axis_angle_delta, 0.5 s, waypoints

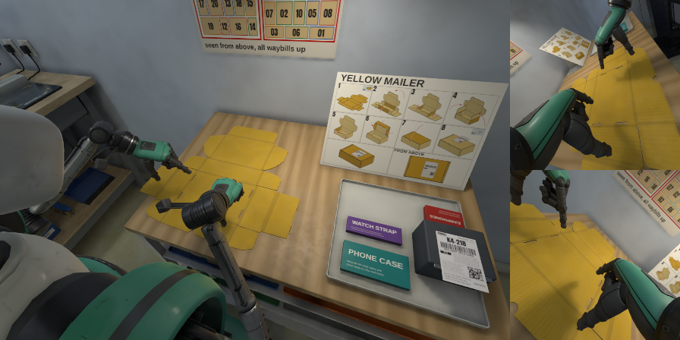R 413 -71 844, 16 3 -99, 96 23 17, 66, tips 15 -9 124, 15 100 125, 6 43 74, -10 40 66, -21 39 60. L 455 141 860, 7 -12 -99, -41 90 -14, 62, tips 15 4 124, 15 -102 125, 6 -43 74, -10 -40 66, -22 -39 60. Base. Camera 102 -326 1392, 61 30 -73, 35 -93 -9

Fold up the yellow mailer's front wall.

right position: -6.1 4.2 -1.3; rotation: 0.00 -0.02 -1.00 18.4; gripper: 3.3; thumb: 0.1 2.4 -1.6; index: 0.1 -2.3 -1.8; middle: 0.0 0.0 0.0; ring: 0.0 0.1 0.0; little: 0.0 0.0 0.0
left position: 3.6 -9.0 -1.6; rotation: 0.42 0.13 -0.90 14.8; gripper: 4.1; thumb: 0.0 -1.6 -0.2; index: 0.0 1.8 0.1; middle: 0.0 0.0 -0.1; ring: 0.0 0.0 0.0; little: 0.0 0.0 -0.1
base: 0.0 0.0 0.0
